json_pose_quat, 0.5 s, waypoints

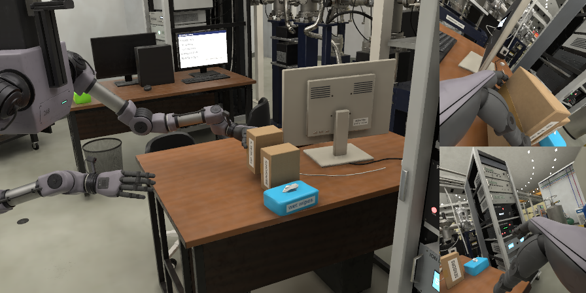R 409 -162 923, 81 45 -38, 59 -65 48, 96, tips 15 -12 123, 26 105 124, 5 106 125, -16 106 122, -40 102 103. L 747 266 880, 39 -87 -29, -91 -41 1, 96, tips 15 10 121, 27 -118 115, 5 -117 119, -17 -117 115, -42 -111 97. Base. Camera 795 -1259 1460, -12 93 -36, 99 11 -5
{"right": {"position": [0.409, -0.162, 0.923], "rotation": [0.009, 0.717, 0.417, 0.559], "gripper": 0.096, "thumb": [0.015, -0.012, 0.123], "index": [0.026, 0.105, 0.124], "middle": [0.005, 0.106, 0.125], "ring": [-0.016, 0.106, 0.122], "little": [-0.040, 0.102, 0.103]}, "left": {"position": [0.747, 0.266, 0.880], "rotation": [0.324, 0.677, -0.434, 0.499], "gripper": 0.096, "thumb": [0.015, 0.010, 0.121], "index": [0.027, -0.118, 0.115], "middle": [0.005, -0.117, 0.119], "ring": [-0.017, -0.117, 0.115], "little": [-0.042, -0.111, 0.097]}, "base": [0.000, 0.000, 0.000]}

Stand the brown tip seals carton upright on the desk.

{"left": {"position": [0.740, 0.269, 0.884], "rotation": [0.317, 0.683, -0.439, 0.491], "thumb": [0.017, -0.014, 0.125], "index": [0.028, -0.114, 0.116], "middle": [0.005, -0.104, 0.122], "ring": [-0.017, -0.107, 0.118]}}
